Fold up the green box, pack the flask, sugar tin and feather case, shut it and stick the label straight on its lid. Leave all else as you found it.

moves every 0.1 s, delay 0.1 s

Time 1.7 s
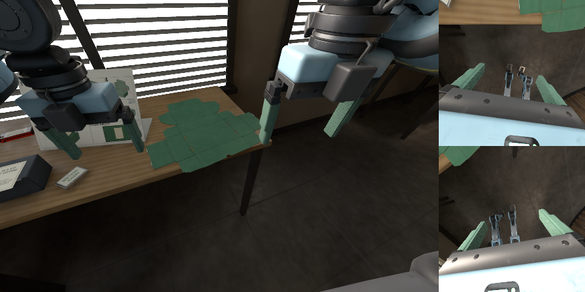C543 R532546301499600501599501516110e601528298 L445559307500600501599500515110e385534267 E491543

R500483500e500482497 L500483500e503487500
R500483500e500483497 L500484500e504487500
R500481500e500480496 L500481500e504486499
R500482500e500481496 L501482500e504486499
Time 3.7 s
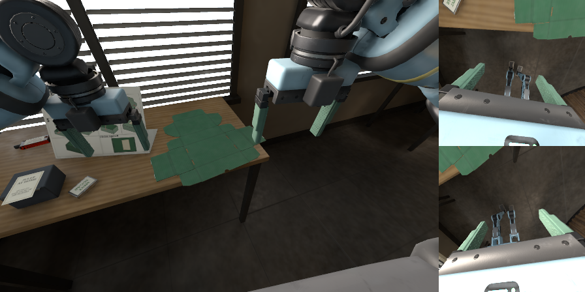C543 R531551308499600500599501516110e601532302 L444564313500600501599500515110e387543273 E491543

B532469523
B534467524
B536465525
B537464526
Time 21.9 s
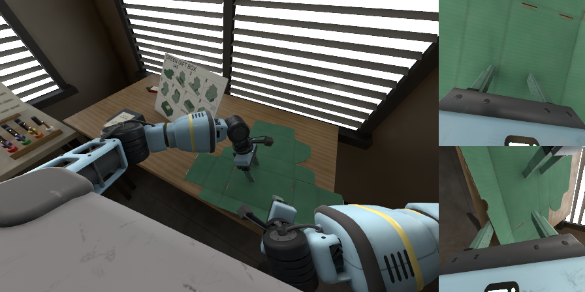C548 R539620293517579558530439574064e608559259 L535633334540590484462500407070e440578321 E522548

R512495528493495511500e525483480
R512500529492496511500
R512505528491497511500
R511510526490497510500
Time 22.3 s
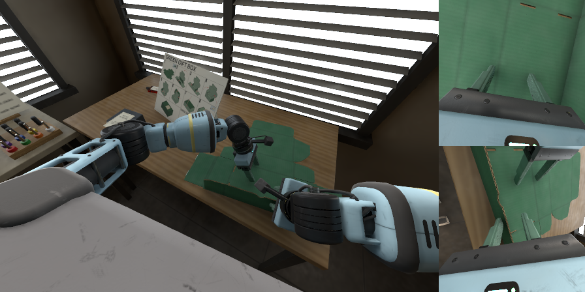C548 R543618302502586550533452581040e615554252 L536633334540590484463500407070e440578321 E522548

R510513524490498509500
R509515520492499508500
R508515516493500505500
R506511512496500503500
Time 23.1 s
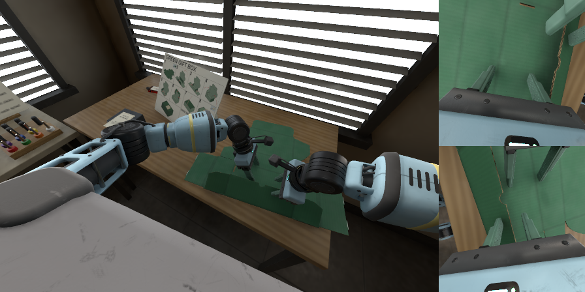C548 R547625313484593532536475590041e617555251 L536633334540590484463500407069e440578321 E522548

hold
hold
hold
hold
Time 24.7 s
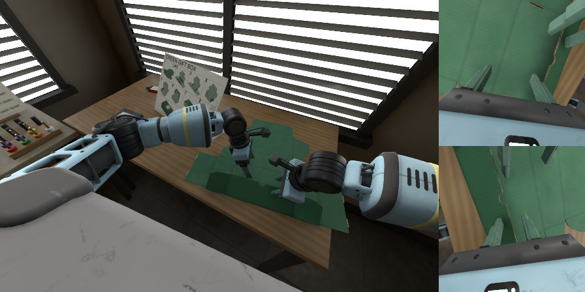C548 R548625313486593533537474589040e616555251 L530627339535593491488495401084e436574323 E522548

L487497520495465510500e502490503
L486497519496465510507e504491503
L486497518496466510500
L486497518496466510507
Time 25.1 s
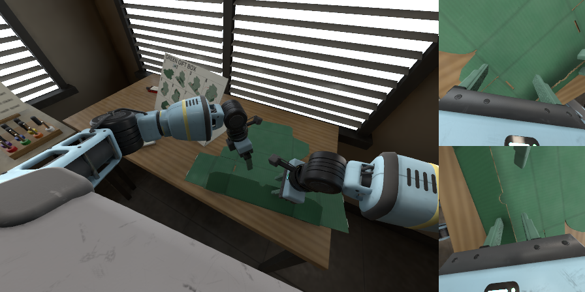C548 R548625313486593533537474589040e616555250 L524625347523597501541491409097e438570324 E522548

L487496518496465510500
L487496517496465510507
L486496517496466510500
L487496516496468509500e512492501
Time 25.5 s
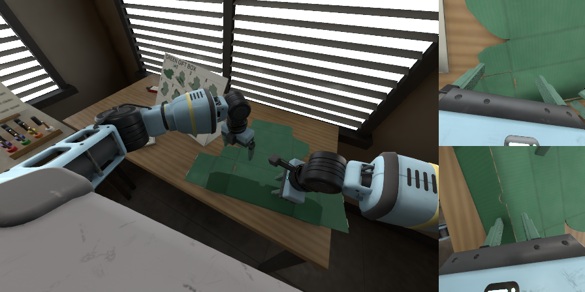C548 R548625313486593533537474589040e616555250 L518623354507600502582496443110e443567324 E522548

L492498510498480505500
hold
hold
L500500500500500500500
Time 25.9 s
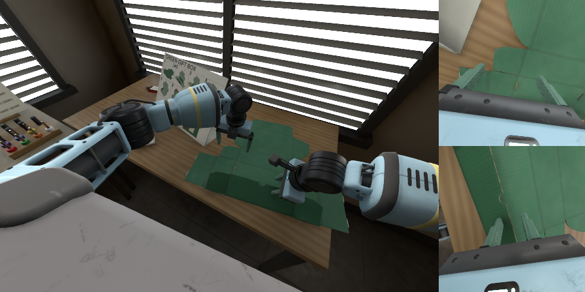C548 R548625313486593533537474589040e616555250 L515622357500600500594500465110e445566324 E522548

hold
hold
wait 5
L500514500
L501526500
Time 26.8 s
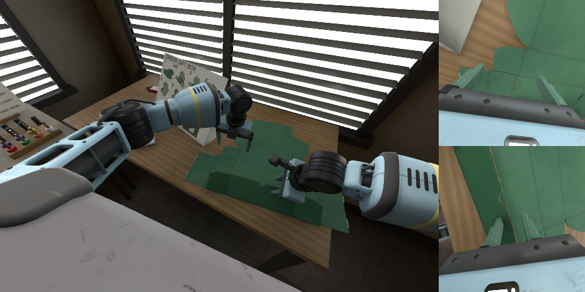C548 R548625313486593533537474589040e616555250 L515624358500600500594500465110e445567324 E522548

L501528499
L501522500
L500518500
L500514500
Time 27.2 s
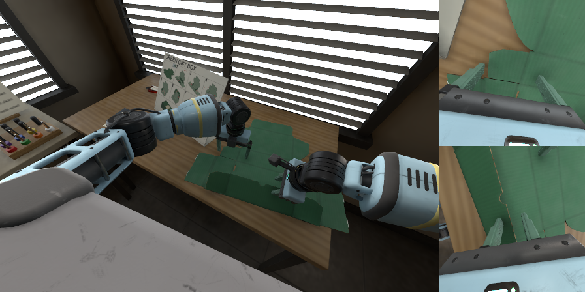C548 R548625313486593533537474589040e616555250 L515634357500600500594500465110e447572323 E522548

L500509501
L500509500500500501497
L501509500
L500508500500500503497
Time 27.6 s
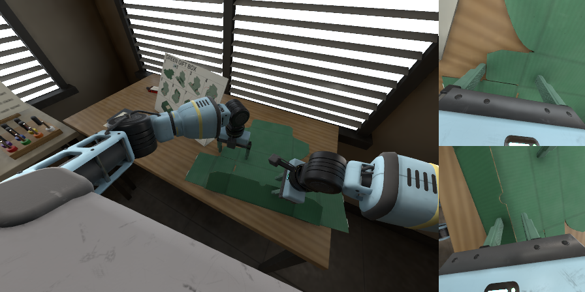C548 R548625314486593533537474589040e616555251 L516635357502600499594497465106e446572323 E522548

L501508500
L502508500501500503497
L502507500502500505500
L502505500503500508500
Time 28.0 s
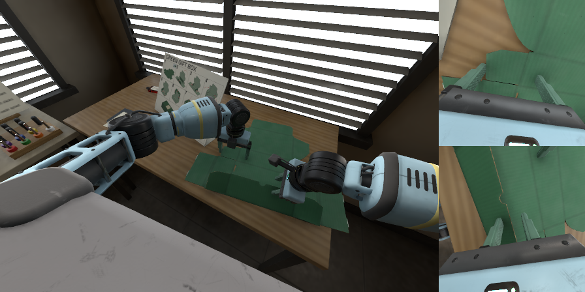C548 R548625314486593533536474589040e617555251 L516634357502600499594498465105e447572323 E522548

R501504502 L502504500504500511500
L502503500505500512500
L503502500505500514500
L503501499506500516497
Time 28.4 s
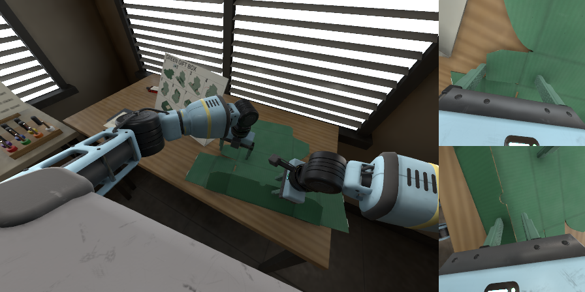C548 R548625314486593533536474589040e617555251 L517632357486599505592515465104e455569322 E522548

L504501499506500517500e533492493
L504501499506499517497e535493491
L504501499506499517497e535496488
L504502500506500515497e533499486
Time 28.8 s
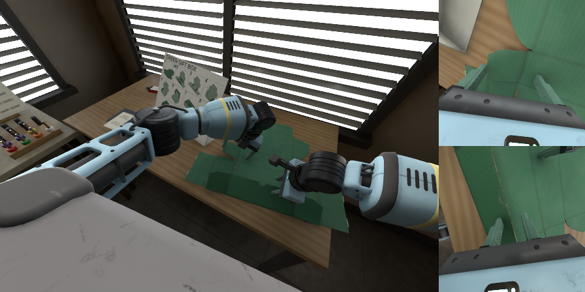C548 R548625314486593533537474589040e617555251 L518629357464592513586538467100e468565319 E522548

L502504500504500510497
L501507501502499504497
L500508501
L499508501501499501497
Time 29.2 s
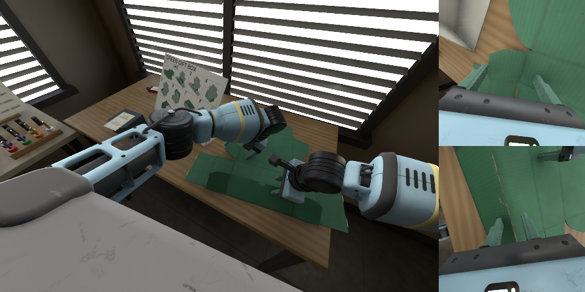C548 R548626314486593533537474589040e616556251 L519628356457589516583546468097e473565317 E522548

hold
L499509501501500501497
hold
L499509501500499501497
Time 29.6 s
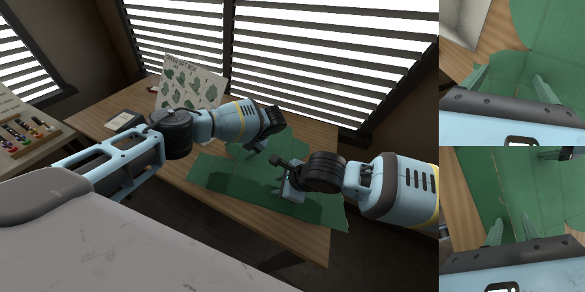C548 R548626314486593533537474589040e616556251 L519628357457589517583546469095e473565317 E522548

hold
L498508501499500498504
L494503503494500486500
L490497503490500474500
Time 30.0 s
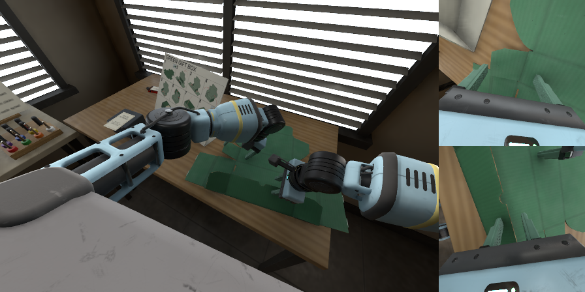C548 R548625314485593533537474589040e616555251 L517629357465593513587537467099e466566320 E522548

L490493503488500469500
L492493502487500467500
L495495502487499467500e442513501
L496496502488499467500e449515496
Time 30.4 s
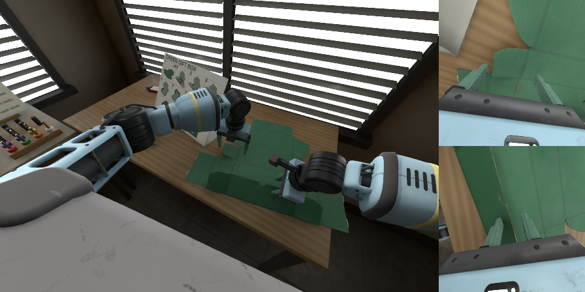C548 R548625314486593533537474589040e616555251 L514625358512599495593487465099e439570324 E522548

L496499501488500468500e456520491
L497500501489500470493
L503501500491500476500
L509497498494500483462
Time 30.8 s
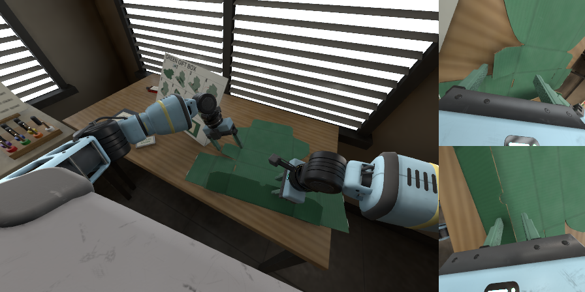C548 R548625313486593533537474589040e617555250 L513624358553583480577444471092e425578320 E522548

L513490496
L516484494500500500466
L520485493501500505500
L524491492502500507491
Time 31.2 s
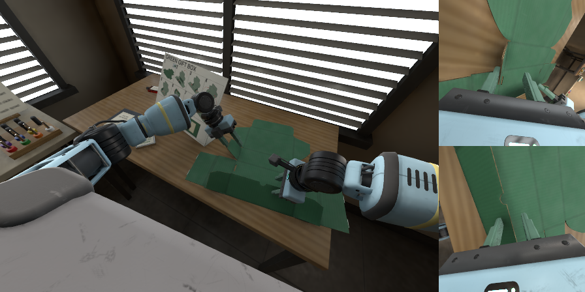C548 R548625313486593533536474589040e616555250 L519619356556580479575440472044e428578320 E522548

L526497491503500508500
L525503491503500509500
L523507492503500509500
L521510493503500508500
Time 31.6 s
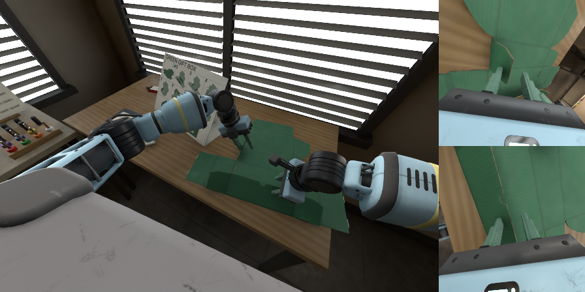C548 R548625314486593533537474589040e616555250 L529619352546587482581450470040e436575322 E522548

L517512494503500507500
L513514495503500507500e519496500
L511516496503500507500
L509516497503500508500
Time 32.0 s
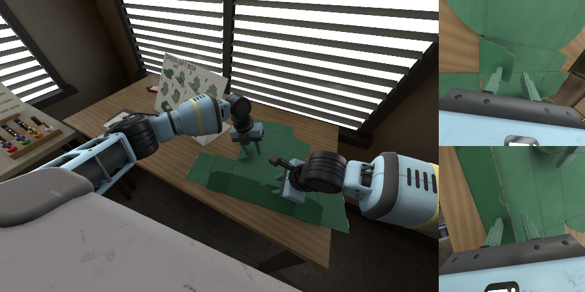C548 R548625314486593533537474589040e616555250 L537625349535593487587463467040e448573322 E522548

L507518498503500509500
L506517499503500508500
L504510499502500505500
hold
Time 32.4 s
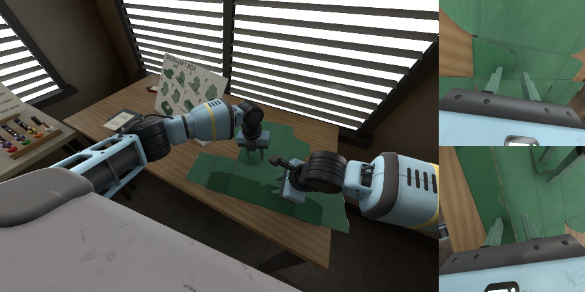C548 R548625314486593533537474589040e616555251 L539631348524597491590474466040e456573320 E522548

L501502500
hold
R500502499499499502500
R497494490497497507500
